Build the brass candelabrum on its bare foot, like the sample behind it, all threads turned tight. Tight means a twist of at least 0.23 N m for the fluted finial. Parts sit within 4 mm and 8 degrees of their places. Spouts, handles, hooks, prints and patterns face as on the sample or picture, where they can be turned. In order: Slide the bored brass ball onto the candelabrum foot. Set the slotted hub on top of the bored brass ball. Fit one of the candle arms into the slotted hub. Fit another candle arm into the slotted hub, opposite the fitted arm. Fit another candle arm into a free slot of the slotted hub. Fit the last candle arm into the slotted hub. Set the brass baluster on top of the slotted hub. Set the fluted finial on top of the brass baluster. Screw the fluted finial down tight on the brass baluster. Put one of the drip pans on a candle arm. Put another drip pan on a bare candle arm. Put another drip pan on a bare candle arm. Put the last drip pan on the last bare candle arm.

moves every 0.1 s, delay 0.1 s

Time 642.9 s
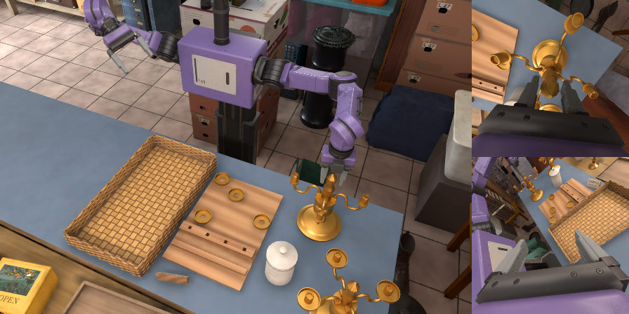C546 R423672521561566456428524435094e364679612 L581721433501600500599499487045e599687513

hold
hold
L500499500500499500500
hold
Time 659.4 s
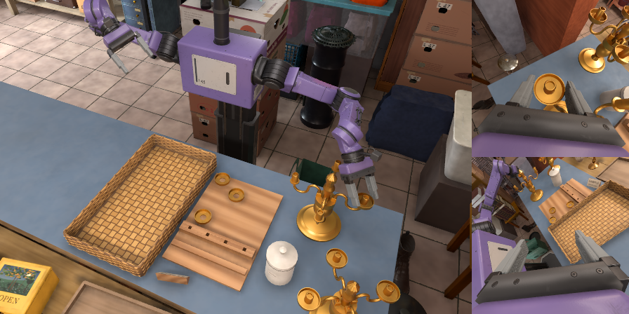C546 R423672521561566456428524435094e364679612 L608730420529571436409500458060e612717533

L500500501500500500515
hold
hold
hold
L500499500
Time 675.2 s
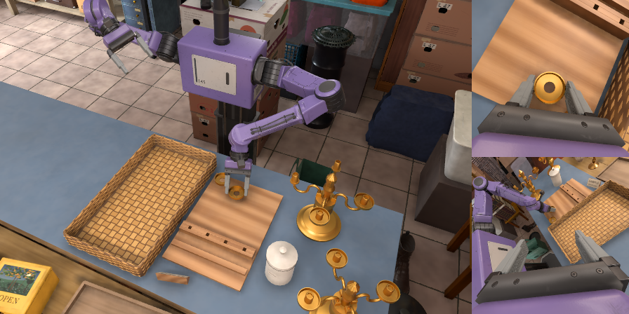C546 R423672520561566456428524435094e364679612 L507768458494587450401500512060e586688501

L528443496500495500500
L537445494500494500500
L544448493500492500500
L548450492500492500500
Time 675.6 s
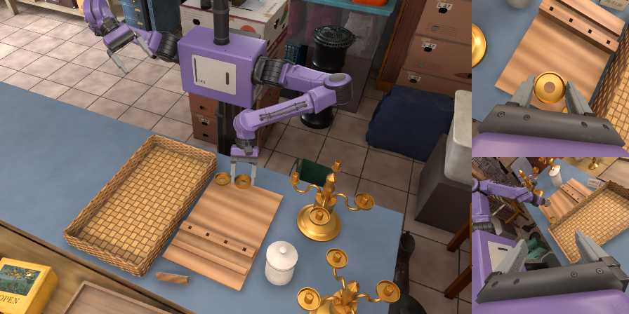C546 R423672521561565456428524435094e364679612 L514750457496587450400500508060e595686509

L549451492500491500500
L549451492500491499500
L548453493500492499500
L545457493500492499500
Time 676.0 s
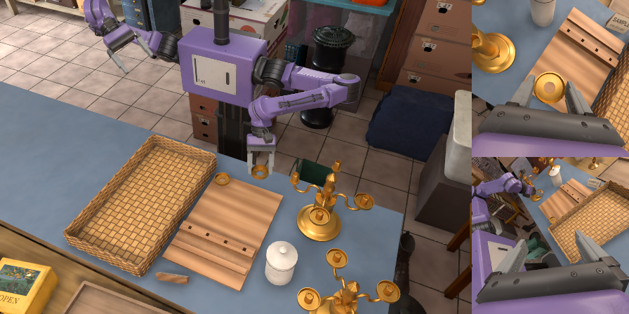C546 R423672521561566456428524435094e364679612 L529735455500586450400499500060e605693518

L538463494500493500500
L530472495
L520481497500496500500
hold
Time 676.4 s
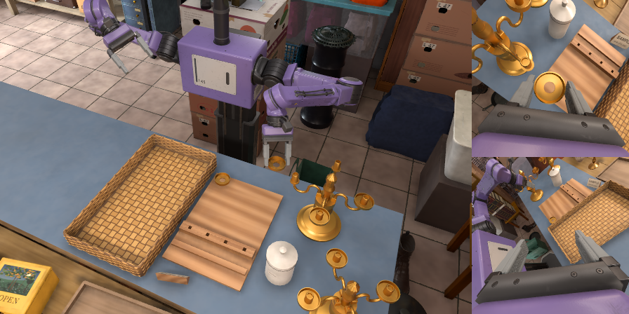C546 R423672521561566456428524435094e364679612 L541723453503586450400499493060e608699523

hold
hold
hold
L507499495
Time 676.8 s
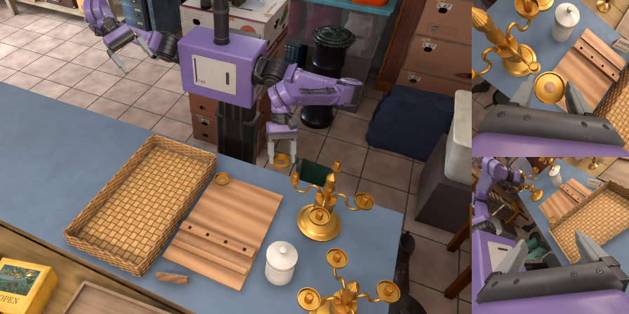C546 R423672521561566456428524435094e364679612 L544720452504586450400500490060e608700523

L514500489
L524500480501500500500
L530501475
L528505476
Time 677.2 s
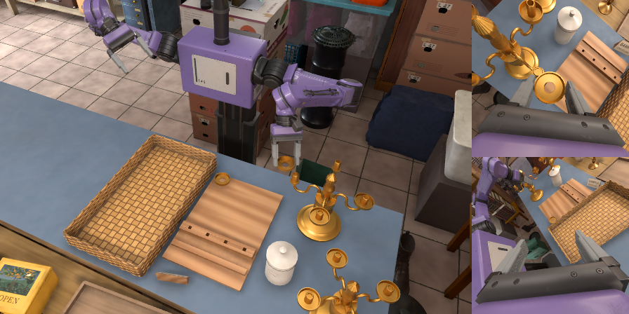C546 R423672521561566456428524435094e364679612 L549720449504587450400500491060e609701524

L522510482
L513513490
L506514496
L502510499
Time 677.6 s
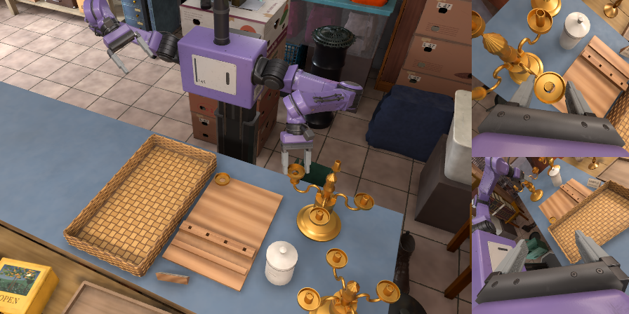C546 R423672521561566456428524435094e364679612 L555723443504587451400500491060e609704525

hold
L500502500
hold
hold
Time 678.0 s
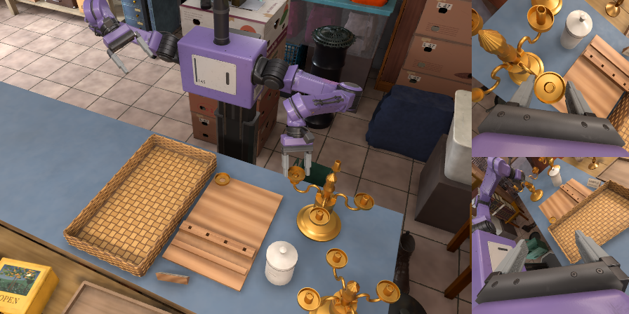C546 R423672521561566456428524435094e364679612 L556725443505587451400500490060e610706525

hold
L500507500
L501514500
L501518500
L501516500
L501511500
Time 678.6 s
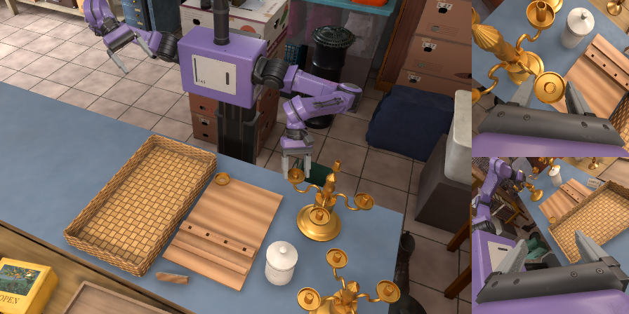C546 R423672521561566456428524435094e364679612 L556728443504587451400500490060e610708526

L500506500
hold
hold
hold
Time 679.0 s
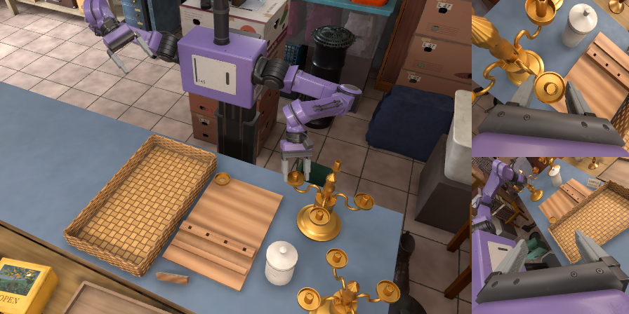C546 R423672521561566456428524435094e364679612 L556731443505587451400500490060e610709526

L500500500500500500515
hold
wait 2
L500496502
L500488505e501493500
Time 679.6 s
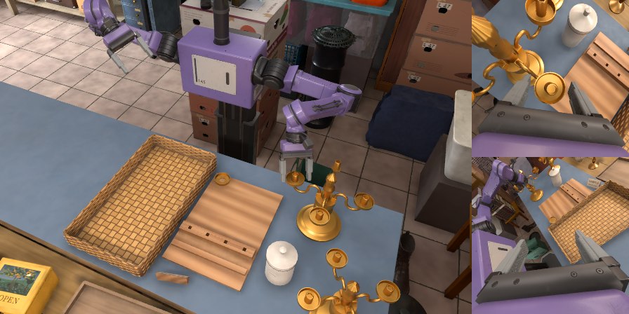C546 R423672521561566456428524435094e364679612 L556731443505587451400500490075e610709526

L495478512500502500500
L488470520501505499500
L475474526502510499500
L461490530503516499500
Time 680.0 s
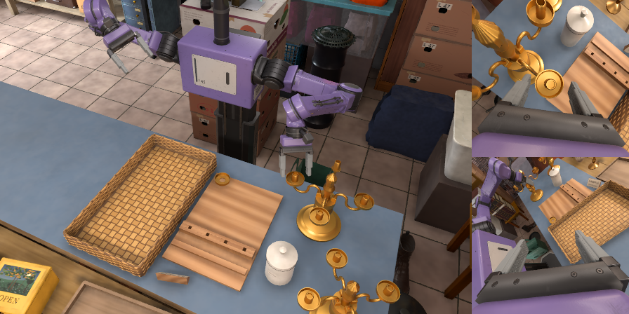C546 R423672521561566456428524435094e364679612 L555726446504587451400500492075e610707526

L451508531504521500500
L446520530504524500500
L445526530504525500500
L446530530504526499500
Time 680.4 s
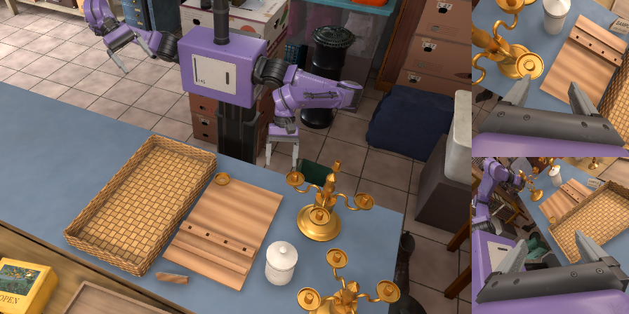C546 R423672521561566456428524435094e364679612 L542725455496588454401501511075e610704525

L446533530504526499500
L448535529504526499500
L449537529505526499500
L450539528505526499500
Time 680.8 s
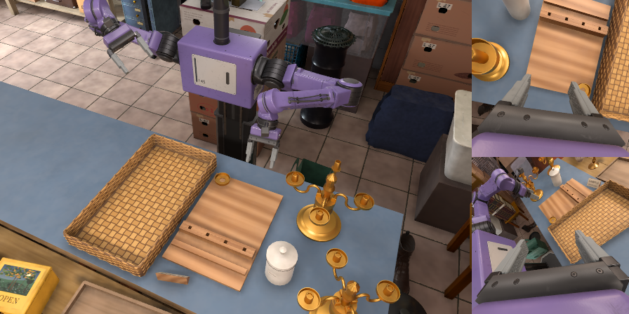C546 R423672521561566456428524435094e364679612 L525734463485590460407502538075e608699521

L451540528504526499500
L452541527504526499500
L454541527504525499500
L456540526504524498500
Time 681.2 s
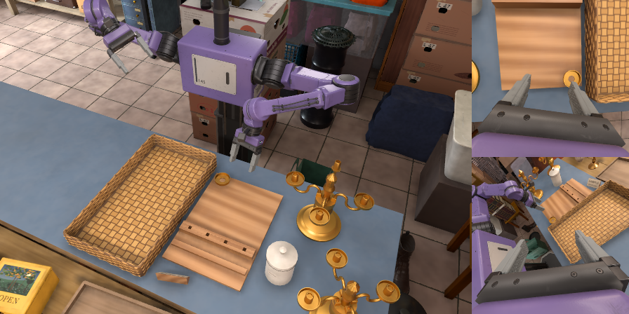C546 R423672521561566456428524435094e364679612 L510746472477592469421501561075e602691515

L462535523503520499500
L470528517502516499500
L481519511501511500500
L490510506
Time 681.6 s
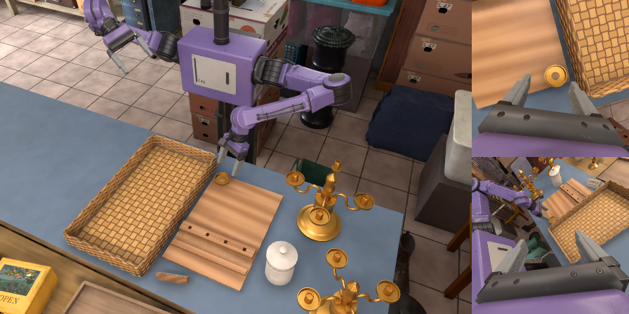C546 R423672521561566456428524435094e364679612 L497758479474594478437501578075e592685506

hold
hold
hold
hold
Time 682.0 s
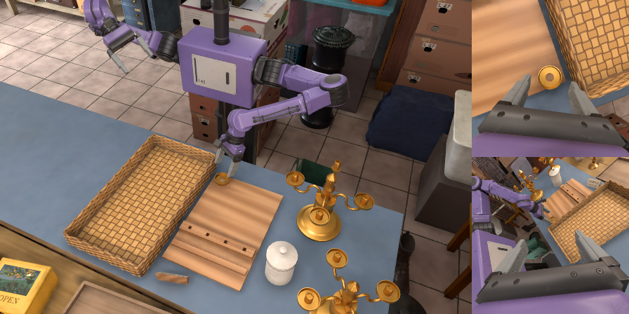C546 R423672521561566456428524435094e364679612 L495760481472594480442500581075e589685504

L498509499
L496519497
L494529496
L493533495
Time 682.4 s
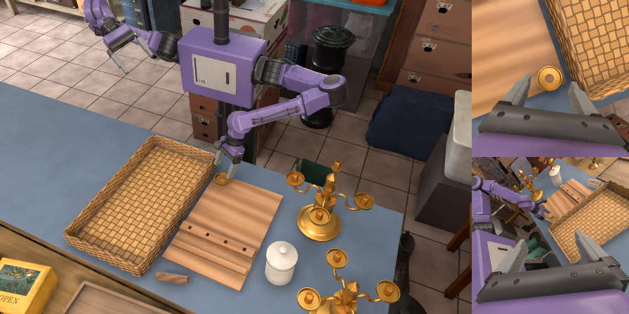C546 R423672521561566456428524435094e364679612 L494763480472594480442500581075e589685503

L494530496
L495524497
L498515498
L499508500
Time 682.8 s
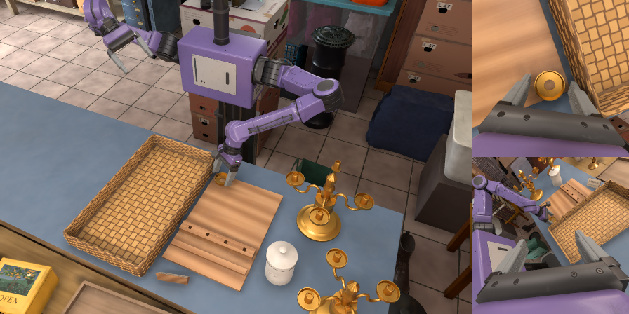C546 R423672521561566456428524435094e364679612 L492772479472594480442500581075e584687500

hold
hold
L500500500
L500500500500500500460
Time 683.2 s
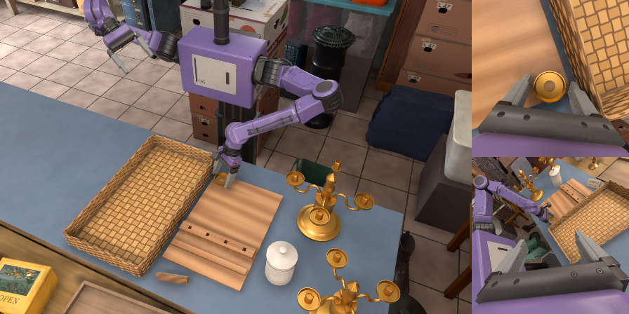C546 R423672521561566456428524435094e364679612 L492774479472594480442500581075e583687499

L500500500500500500460
L500500500500500500460
L500500500500500500490
L500498500500500500490
L500491500500500500490
L501481499
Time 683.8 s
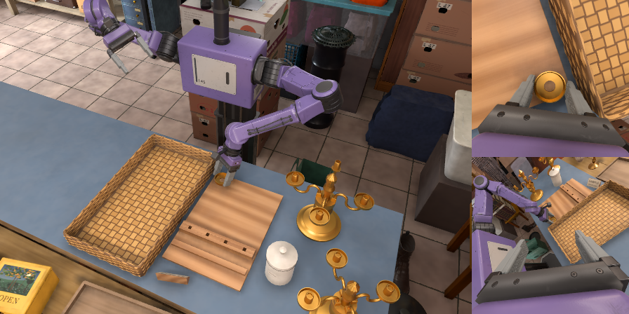C546 R423672521561566456428524435094e364679612 L492774479472594480442500581060e583687499

L505466499500498500500
L512454498500496500500
L525448495500491500500
L539450492500487500500
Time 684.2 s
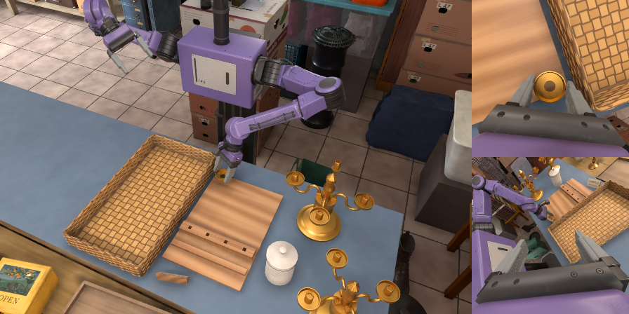C546 R423672520561566456428524435094e364679612 L493766478472594479440500580060e586685502

L553457490501482500500
L562464488501479500500
L566468488501477499500
L567471488501477499500
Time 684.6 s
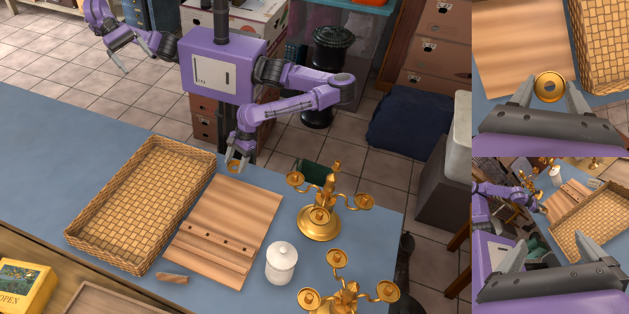C546 R423672521561565456428524435094e364679612 L507751475476594475428500570060e600690513

L567472488500477499500
L567472488500476499500
L568472488500476499500
L569472488501476499500
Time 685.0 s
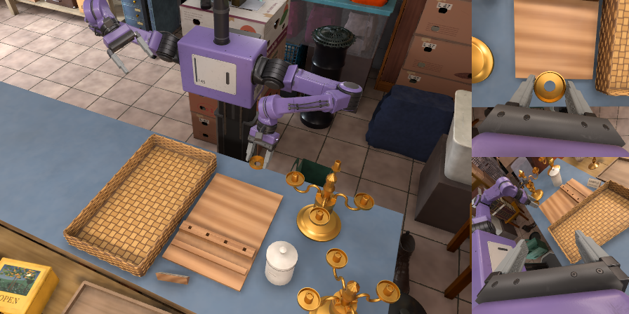C546 R423672521561565456428524435094e364679612 L528742472482594470414500551060e610708526

L570472487501476499500
L570472487501476499500
L569471487500475499500
L568472488500476499500
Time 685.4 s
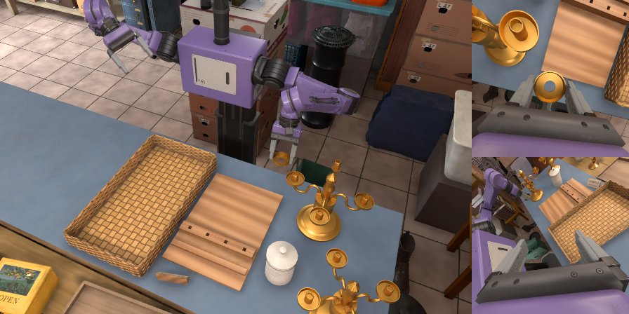C546 R423672521561566456428524435094e364679612 L549733468490594467404499528060e612719534

L565473489500477499500
L561475490500479499500
L549479492500483499500
L537484494500487499500
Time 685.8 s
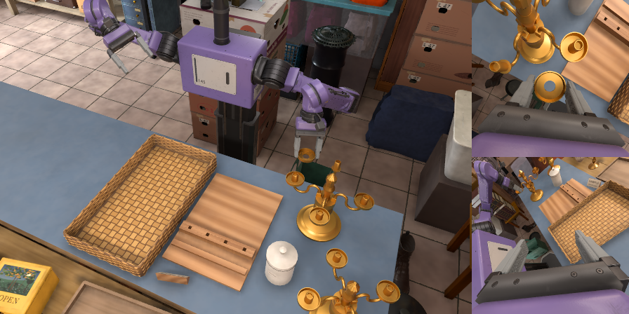C546 R423672521561566456428524435094e364679612 L569724464498594466400500504060e613720538

L522491496
hold
L504498499
hold
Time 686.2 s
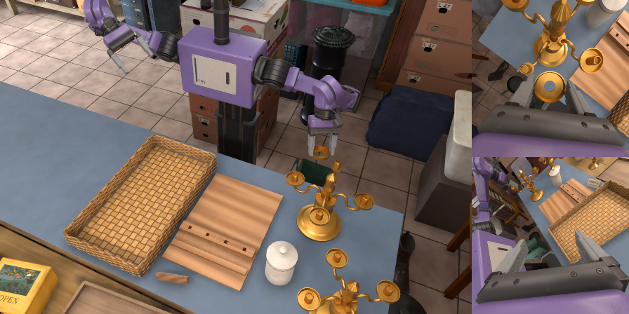C546 R423672521561566456428524435094e364679612 L578721463503594466400500493060e614718539

hold
hold
L508500498
L517500495
L530500490
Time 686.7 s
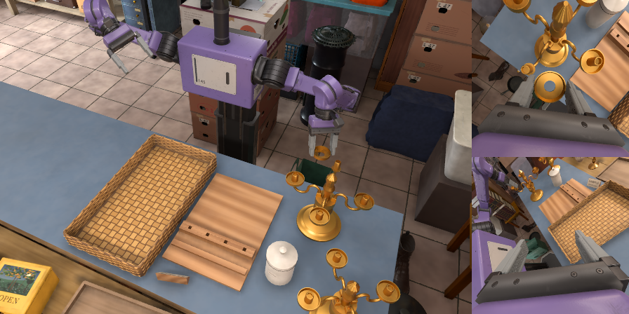C546 R423672521561566456428524435094e364679612 L579720463503594466400500492060e614718539

L539501487
L537505488
L529510491501500500500
L516513494
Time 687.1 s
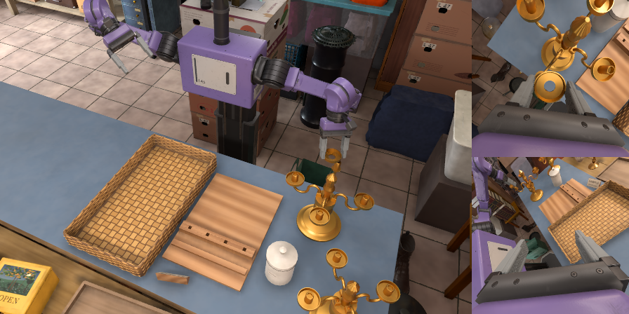C546 R423672521561566456428524435094e364679612 L589721459503594466400500492060e614719540

L507514497
L501510499500500500500
L500506500
hold
